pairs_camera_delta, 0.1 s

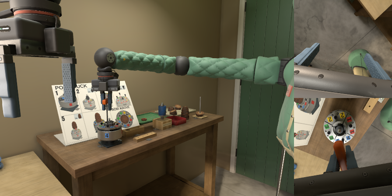R -173 41 857, 1 99 15, 99 1 -11, 15. L -169 6 331, 1 99 16, 30 -15 94, 110. Base. Camera 350, -1 -99 -16

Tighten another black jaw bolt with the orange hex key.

R: position x=+0 y=+0 z=+0 rotation rx=+0.4 ry=+28.7 rz=+4.5 grip=-15 | L: position x=+0 y=+0 z=+0
